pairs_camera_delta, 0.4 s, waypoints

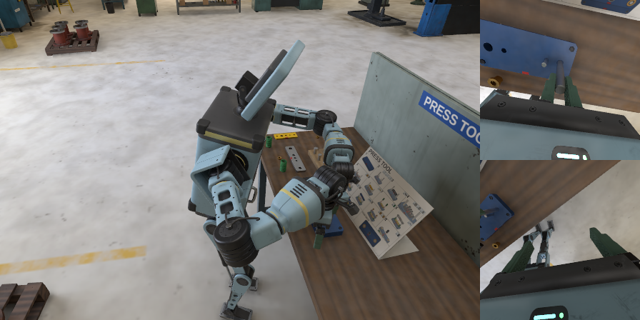R 250 225 984, 1 80 60, -23 59 -78, 110. L 395 209 1306, 0 80 60, 16 59 -79, 18. Base. Camera 1087, 0 -80 -60

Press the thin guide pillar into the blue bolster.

R: position x=+1 y=+0 z=-1 | L: position x=+0 y=+0 z=+0 rotation rx=+0.2 ry=-0.3 rz=+0.4 grip=+10 | base forward=+0 left=+0 turn_left=+0.0
